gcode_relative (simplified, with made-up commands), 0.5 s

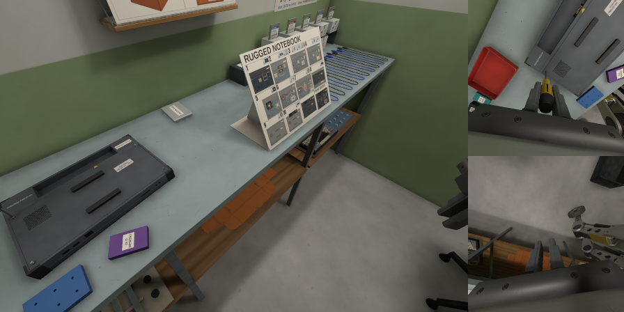R 270 -400 977, 0 0 -100, -95 31 0, 13. L 341 496 1017, 0 1 -100, -35 -94 -1, 21. Base. Camera 120 -2 1307, 69 -2 -72, -3 -100 0

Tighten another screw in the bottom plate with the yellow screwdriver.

T2 G91 G1 X-3.3 Y-1.9 Z-0.1 A0.1 B0.0 C-58.3 S0.0
